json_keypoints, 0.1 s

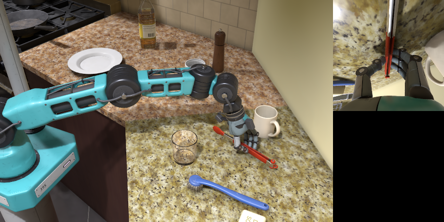R 686 361 20, 38 3 -92, 26 95 14, 7, tips 0 -12 119, 19 11 121, 0 10 122, -19 10 122. Camera 852 -510 808, -37 71 -60, 89 45 -3
{"arm": {"points": [640.2, 357.1, 131.2, 682.6, 347.8, 18.5, 689.8, 373.7, 22.3], "thumb": [0.0, -11.6, 119.4], "index": [19.3, 11.1, 121.4], "middle": [0.0, 10.4, 121.7], "ring": [-19.3, 9.6, 121.7]}}

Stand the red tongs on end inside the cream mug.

{"arm": {"points": [640.1, 357.1, 131.5, 683.6, 351.2, 19.3, 688.8, 370.3, 22.1], "thumb": [0.0, 0.6, 114.1], "index": [19.3, 5.0, 119.2], "middle": [0.0, 3.4, 119.4], "ring": [-19.3, 1.6, 119.4]}}
